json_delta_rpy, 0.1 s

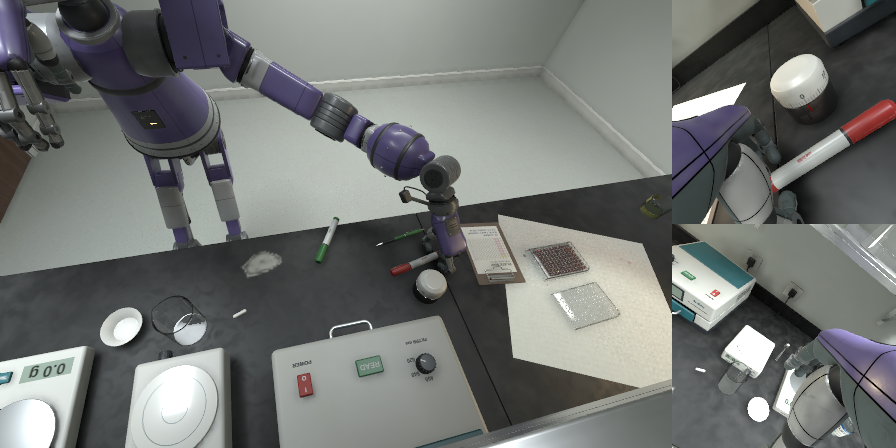R 354 25 384, 0 0 -100, 100 0 0, 96, tips 15 -12 123, 21 106 124, 4 106 125, -13 107 122. L 492 645 -4, 0 0 -100, -98 -21 0, 20, tips 17 -23 106, 17 -71 107, 6 -43 75, -10 -40 66. Camera 780 295 654, -54 17 -82, 22 97 5

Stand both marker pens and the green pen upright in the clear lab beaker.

{"left": {"position": {"x": 0.2, "y": -0.3, "z": 0.5}, "grip": 0.19, "thumb": {"thumb_x": -0.1, "thumb_y": -3.3, "thumb_z": -0.1}, "index": {"index_x": -0.5, "index_y": 2.5, "index_z": -0.1}}}
